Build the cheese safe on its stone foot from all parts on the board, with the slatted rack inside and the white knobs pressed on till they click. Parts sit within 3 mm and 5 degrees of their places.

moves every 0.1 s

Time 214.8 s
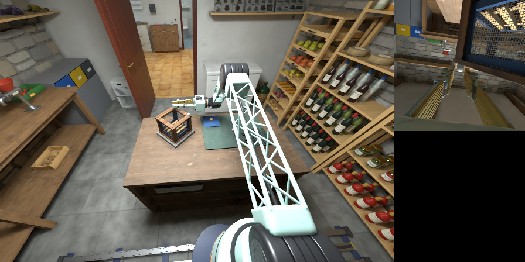C547 R454657477400500491509500400030e543569407 E495547

R513460497503500495500
R525465495507499491500
R536478492509498488500
R541494491511498485500
R544506491511497484500
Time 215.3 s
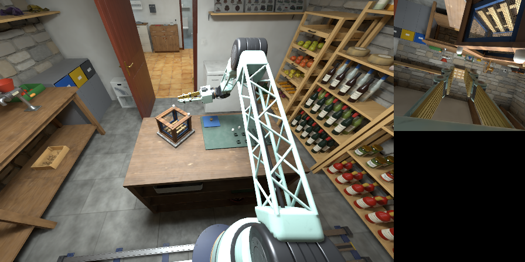C547 R470645474402520493510513401030e551544400 E495547

R545510490511496483500
R544515490511495483500
R544516490511494483500
R544518490511494483500
R545519491511494482500
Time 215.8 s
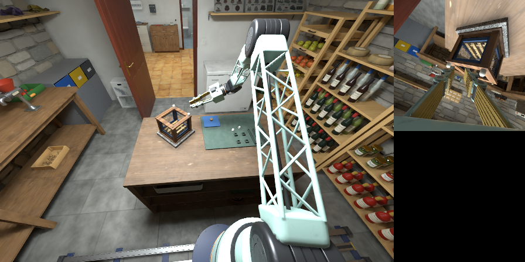C547 R491652469410544493521527406030e561529394 E495547

R545520490510493482500
R544521491509493482500
R544523491509492482500
R545523490509492482500
R545523490509492482500
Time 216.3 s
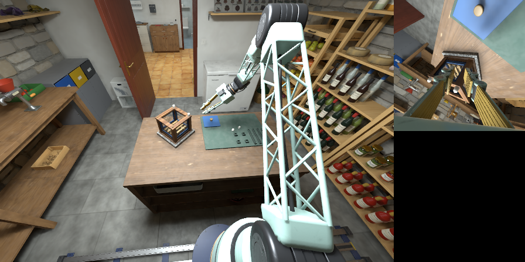C547 R517664464429570495542536416030e567520388 E495547

R544523490508492482500
R544523491507491481500
R545524491507491481500
R545523490507491481500
R545523490506490481500
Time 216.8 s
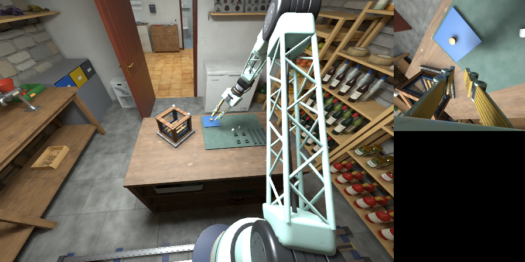C547 R540676459452588497563532429030e570514384 E495547

R544523491505490481500
R544523490505490481500
R545523490504490481500
R544522490504490481500
R544523491503489481500
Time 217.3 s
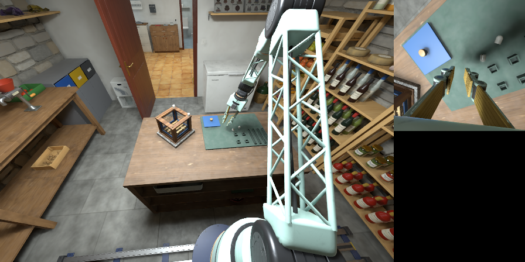C547 R561687454477597499580518443030e571511383 E495547

R542522491502490482500
R536519493502492484500
R527515494501493487500
R515507497500496491500
hold
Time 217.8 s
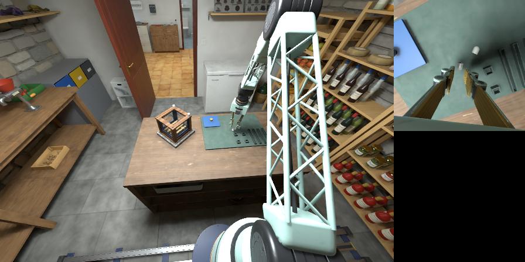C547 R577695451498600501589502455030e570513384 E495547

R501501500
hold
hold
hold
R500501500
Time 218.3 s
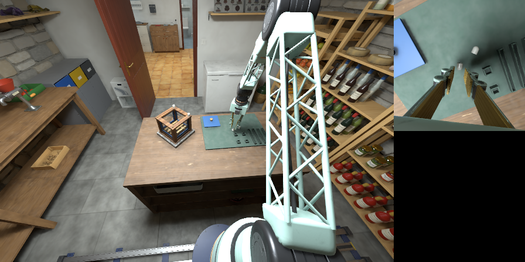C547 R578695451500600500589500455030e569513384 E495547

R500504500
R500506500
R500506500
R500506500
R500506500
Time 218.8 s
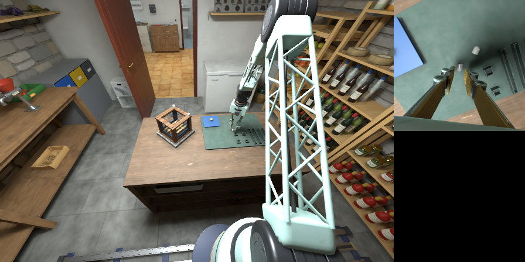C547 R578697451500600500589500455030e569515385 E495547

R500506500501499500500
R500506500
R500505500
R500506501
R500505500
